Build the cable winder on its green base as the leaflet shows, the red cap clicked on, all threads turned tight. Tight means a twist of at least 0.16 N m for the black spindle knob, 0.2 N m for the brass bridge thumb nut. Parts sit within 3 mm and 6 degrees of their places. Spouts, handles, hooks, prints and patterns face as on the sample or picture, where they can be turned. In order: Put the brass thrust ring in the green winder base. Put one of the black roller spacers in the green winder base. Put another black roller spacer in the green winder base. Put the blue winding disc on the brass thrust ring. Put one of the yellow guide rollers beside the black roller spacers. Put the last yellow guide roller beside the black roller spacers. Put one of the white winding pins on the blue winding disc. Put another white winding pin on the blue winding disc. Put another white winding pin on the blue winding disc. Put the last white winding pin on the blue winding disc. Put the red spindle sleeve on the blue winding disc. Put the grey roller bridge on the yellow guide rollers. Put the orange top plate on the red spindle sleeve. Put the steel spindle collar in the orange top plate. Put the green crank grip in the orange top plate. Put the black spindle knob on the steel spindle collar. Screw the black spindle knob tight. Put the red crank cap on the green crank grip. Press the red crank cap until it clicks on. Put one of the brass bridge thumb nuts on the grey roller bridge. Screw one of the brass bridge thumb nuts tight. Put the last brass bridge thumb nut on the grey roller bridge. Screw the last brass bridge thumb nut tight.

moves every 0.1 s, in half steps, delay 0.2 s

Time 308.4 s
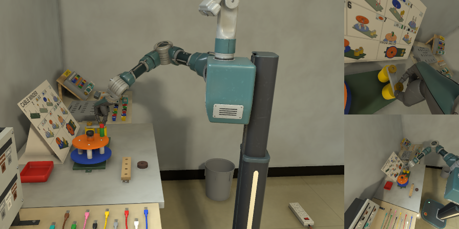C518 R421628599497600503425496566009t516529624i515562625m506544569r490540561l479540555e494549639

R502498498500538500500m500500497r500501497l500501498
R502498498500538500500e477502476
R502498498500538500500t507532487m500500497
R504498499502530500500
Rt510532487m500501498r499501499l500501499
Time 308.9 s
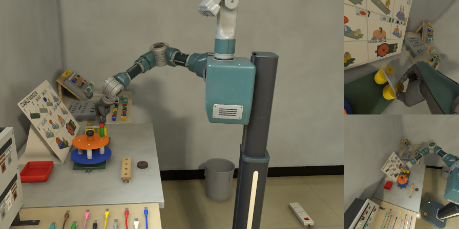C518 R421628599498600503448496586008t511530624i515562625m506544565r490541557l479541552e489550633

R504498499500506500500
hold
Rt511532487m500501500r500502499
R503498496500502500500
R502498498500516500500
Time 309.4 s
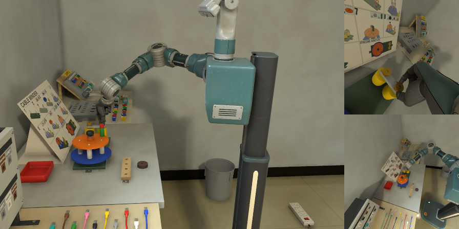C518 R421628600498600503455496589008t511529624i515562625m507545563r490542556l478542551e487551632

R502500498500530500500i505472487
R503500496500540500500
R503498496502538500500e478506472
R501498496500526500500t512532487
hold
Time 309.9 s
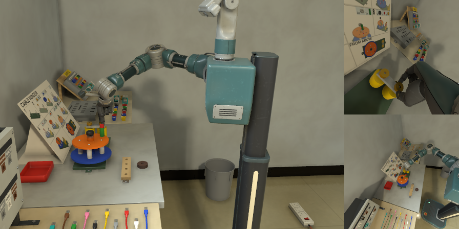C518 R421628600499600504477496597008t510530624i518562625m507545563r490543556l478542551e484552628

R502498498500502500500t515532487i503471487
hold
hold
R502500498500516500500
R502500498500532500500t514533486i505472488
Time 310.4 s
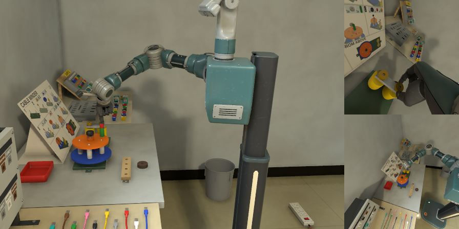C518 R421627600499600504481496598008t511530624i516562625m507545563r490543556l478542551e483552627

R503500496500542500500
R503500496500540500500
R503500496500526500500
Rt515532486i505472487
hold
